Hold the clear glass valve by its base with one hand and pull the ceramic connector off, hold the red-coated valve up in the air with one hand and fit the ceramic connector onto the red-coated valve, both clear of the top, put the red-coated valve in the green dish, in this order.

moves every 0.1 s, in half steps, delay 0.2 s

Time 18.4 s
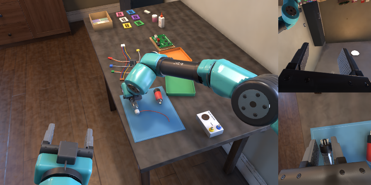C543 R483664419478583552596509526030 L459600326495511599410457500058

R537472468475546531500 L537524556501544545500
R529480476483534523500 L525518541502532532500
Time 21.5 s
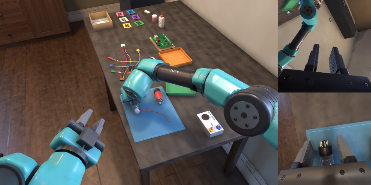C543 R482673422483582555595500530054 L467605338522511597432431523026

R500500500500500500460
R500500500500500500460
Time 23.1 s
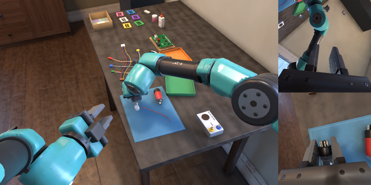C543 R485664418481583552598511517029 L474610348543519588463415537026

R537472468476544533500 L533526554501540543500
R537472468478544533500 L530528552501542543500
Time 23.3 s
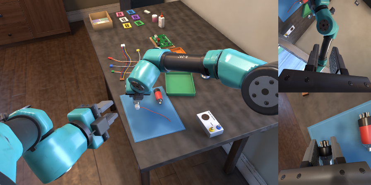C543 R488660415480585549597523500029 L477613354552527581484410540026

R537470468478544533500 L530528550501542545500
R537470468476544533500 L530528552501540545500
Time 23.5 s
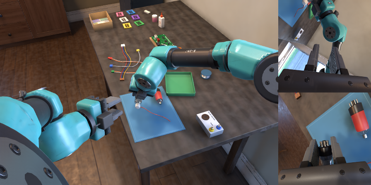C543 R491658412478586546594532487029 L480615358558533575500409541026

R537470468476544533500 L530528552501540543500
R537470468476544533500 L528528551502538541500
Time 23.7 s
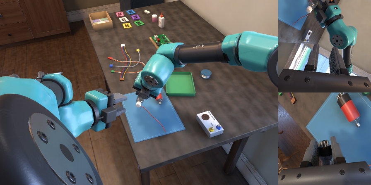C543 R496654408473587542583543465029 L484618365563545563527411537026

R534472471478542533500 L527526547503530534500
R530474473480538528500 L525526541500520525500
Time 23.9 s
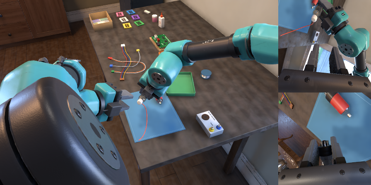C543 R500651404469587540570549448029 L487622370564555553546416531026

R522482480485528521500 L521526534499510513500
R513488488491518513500 L518524528501504504500
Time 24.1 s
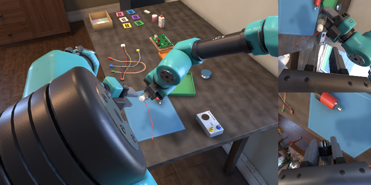C543 R504648401465586538555551434029 L490624375563562547558422524026

R507496494495508505500 L513518519
L509510512
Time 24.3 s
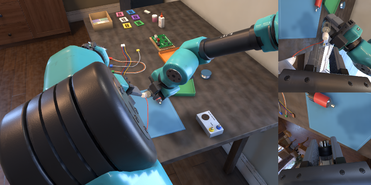C543 R506646399463585537545551427029 L492627379562564545561424523026

hold
hold
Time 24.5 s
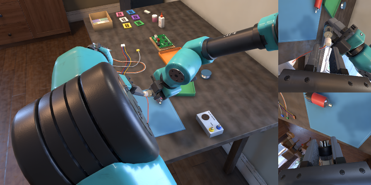C543 R506645399463585537542551425029 L494629380562564545562424522026

hold
L500500500
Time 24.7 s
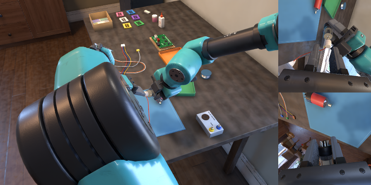C543 R506645399463585537543551425029 L494629381562564545561424522026

hold
hold
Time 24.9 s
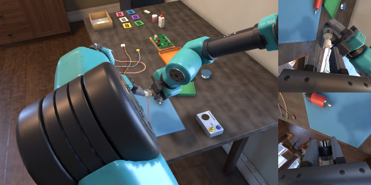C543 R506645399463585537543551425029 L494629381562564546561424522026

hold
hold
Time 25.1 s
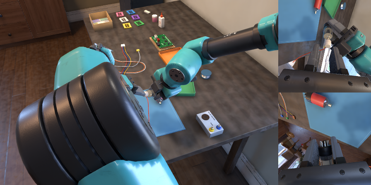C543 R506645399463585537543551425029 L494629381562564546561424522026

hold
hold
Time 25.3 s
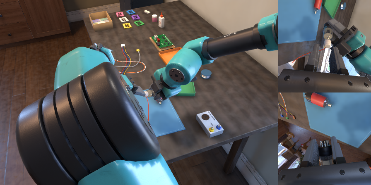C543 R506645399463585537543551425029 L494629381562564546561424522026

hold
hold
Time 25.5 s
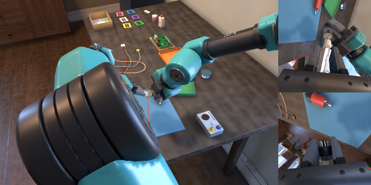C543 R506645399463585537543551425029 L494629381562564546561424522026

L503500503
L507502504
L512504507
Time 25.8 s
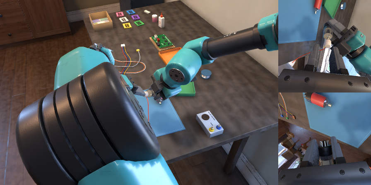C543 R506645399463585537543551425029 L494629381562564546561424522026

L515506511499500498500
L516508514
